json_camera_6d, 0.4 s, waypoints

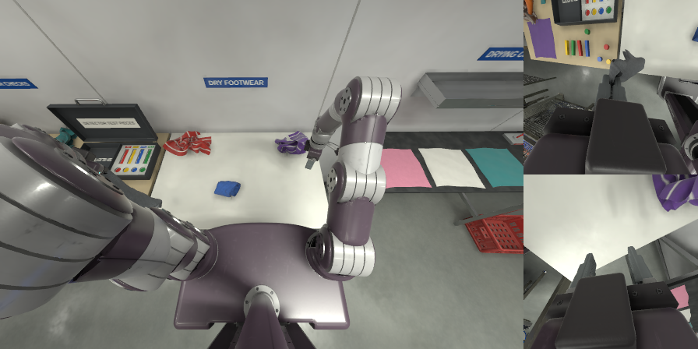R 227 -64 815, 0 49 87, 35 -82 46, 60. L -453 9 476, -38 21 90, 90 31 30, 8. Base. Head 0 60. Camera 1687, 0 -50 -87
{"right": {"position": [0.227, -0.064, 0.815], "rotation": [-0.938, -0.301, 0.171, 0.346, -0.818, 0.460], "gripper": 0.060}, "left": {"position": [-0.453, 0.009, 0.476], "rotation": [0.212, -0.929, 0.305, 0.902, 0.305, 0.304], "gripper": 0.008}, "base": [0.000, 0.000, 0.000], "head": [0.000, 1.048]}

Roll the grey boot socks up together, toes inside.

{"right": {"position": [0.226, -0.064, 0.815], "rotation": [-0.938, -0.301, 0.170, 0.346, -0.818, 0.460], "gripper": 0.060}, "left": {"position": [-0.459, 0.011, 0.475], "rotation": [0.212, -0.929, 0.305, 0.902, 0.306, 0.304], "gripper": 0.008}, "base": [0.000, 0.000, 0.000], "head": [0.000, 1.048]}
